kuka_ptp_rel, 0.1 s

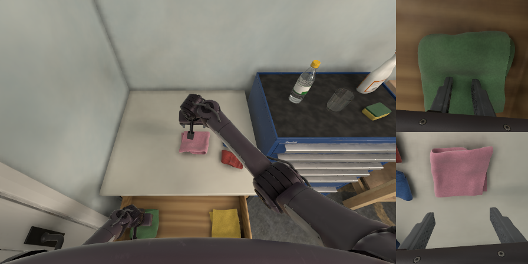R joints 39 -5 -37 53 -21 -70 57, 633 18 979, 34 0 -94, 1 100 0, 81. L joints -4 17 -24 50 -15 -35 36, 291 259 651, 6 0 -100, 1 100 0, 27. Torso joints 936. Base. Head 0 54. Camera 128 1 1637, 58 0 -81, 0 -100 0

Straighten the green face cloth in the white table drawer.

R: PTP_REL {A1 -0.05, A2 0.02, A3 -0.03, A4 0.11, A5 0.00, A6 -0.05, A7 0.03}
R: GRIP(81.1)
L: PTP_REL {A1 -1.71, A2 0.96, A3 0.57, A4 3.73, A5 -0.60, A6 -1.73, A7 0.76}
L: GRIP(27.9)
